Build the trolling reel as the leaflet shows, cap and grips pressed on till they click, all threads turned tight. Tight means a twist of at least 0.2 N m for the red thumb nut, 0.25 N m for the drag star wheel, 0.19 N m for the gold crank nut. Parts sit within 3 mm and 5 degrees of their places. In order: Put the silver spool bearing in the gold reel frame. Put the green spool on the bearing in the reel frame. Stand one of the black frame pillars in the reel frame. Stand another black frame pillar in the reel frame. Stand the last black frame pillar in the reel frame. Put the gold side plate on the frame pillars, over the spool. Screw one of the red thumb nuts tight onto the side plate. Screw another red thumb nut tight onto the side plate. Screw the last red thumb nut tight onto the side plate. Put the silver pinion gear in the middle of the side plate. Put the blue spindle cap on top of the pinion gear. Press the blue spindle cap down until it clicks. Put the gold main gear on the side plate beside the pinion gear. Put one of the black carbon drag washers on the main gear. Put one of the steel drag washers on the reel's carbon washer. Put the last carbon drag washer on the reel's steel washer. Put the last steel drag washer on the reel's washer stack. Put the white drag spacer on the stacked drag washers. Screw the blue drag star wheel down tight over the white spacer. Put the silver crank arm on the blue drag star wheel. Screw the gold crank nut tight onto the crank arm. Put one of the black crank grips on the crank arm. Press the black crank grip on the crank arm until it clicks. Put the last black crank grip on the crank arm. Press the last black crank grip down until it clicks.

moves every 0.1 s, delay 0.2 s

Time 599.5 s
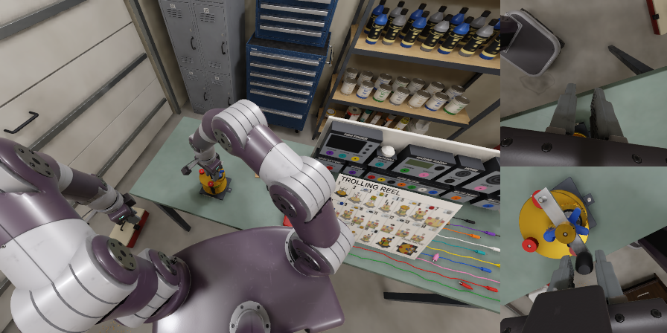C557 R463676350500600500578500437031e497568316 L399668304500600500434500575022e425550278

R501485498
R501494499 L501499499
hold
R502500500500500500469
hold
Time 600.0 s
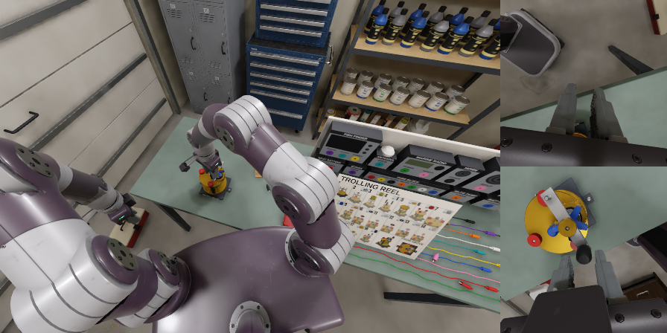C557 R463671350500600500578500437031e498565315 L399668304500600500434500575022e424550278

hold
hold
hold
R501502499
R501505499
R501506499
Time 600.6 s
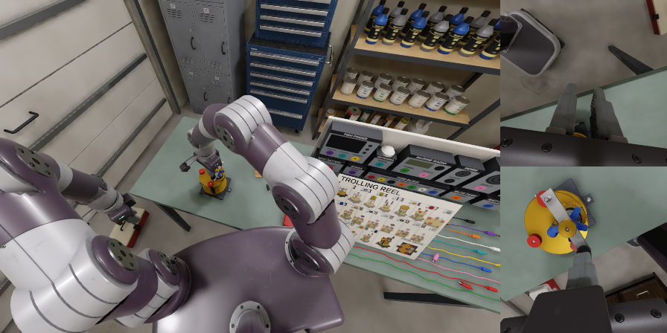C557 R463671350500600500578500437000e499565315 L399668304500600500434500575022e424550278

R501507499
R501510499
R501513500
hold
hold
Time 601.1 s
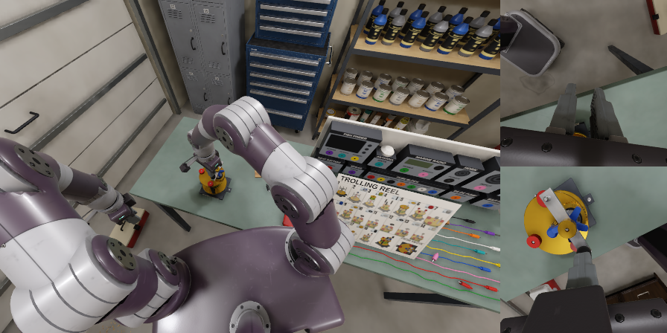C557 R463672351500600500578501437000e498566316 L399668304500600500434500575022e424551279

hold
R501505500
R501498500500500500530
R501497500
R501497499
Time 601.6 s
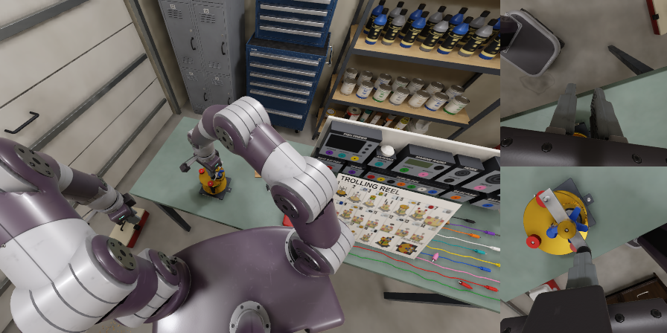C557 R463672351500600500578500437000e498566316 L399668304500600500434500575022e424551278

R502498498500500500500
R502499498
R501506499
R500512500
R500510500
